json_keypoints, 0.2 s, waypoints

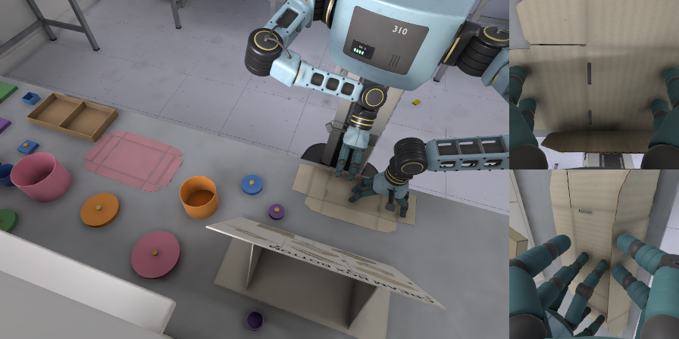R 381 79 61, 55 14 -82, -80 -20 -57, 43, tips 19 -30 131, 19 30 131, -19 27 131, -19 -30 131. L 389 200 11, 0 0 -100, 25 -97 0, 112, tips 18 73 127, 19 -71 127, -19 -71 128, -19 71 128. Base. Camera 930 138 781, -46 -32 -82, -56 83 -1
{"right": {"points": [314.9, 62.0, 160.0, 406.1, 85.3, 79.1, 355.6, 72.4, 43.2], "thumb": [18.6, -29.7, 130.7], "index": [18.6, 29.8, 131.1], "middle": [-18.6, 27.2, 130.7], "ring": [-18.6, -30.3, 130.8]}, "left": {"points": [389.4, 200.3, 130.5, 405.9, 136.7, 10.4, 372.5, 264.1, 10.6], "thumb": [18.3, 72.9, 126.9], "index": [18.6, -71.2, 127.4], "middle": [-18.6, -71.1, 127.6], "ring": [-18.6, 70.7, 127.8]}, "base": [0.0, 0.0, 0.000]}

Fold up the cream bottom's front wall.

{"right": {"points": [298.3, 63.4, 159.7, 376.5, 82.4, 65.4, 322.1, 68.2, 38.2], "thumb": [18.6, -29.6, 131.0], "index": [18.6, 29.9, 131.5], "middle": [-18.6, 28.2, 131.7], "ring": [-18.6, -29.9, 131.2]}, "left": {"points": [388.9, 202.0, 143.7, 405.6, 138.8, 23.4, 372.0, 266.1, 23.9], "thumb": [18.3, 69.9, 127.9], "index": [18.6, -66.2, 129.4], "middle": [-18.6, -66.1, 129.6], "ring": [-18.6, 66.7, 129.8]}, "base": [0.0, 0.4, 0.000]}
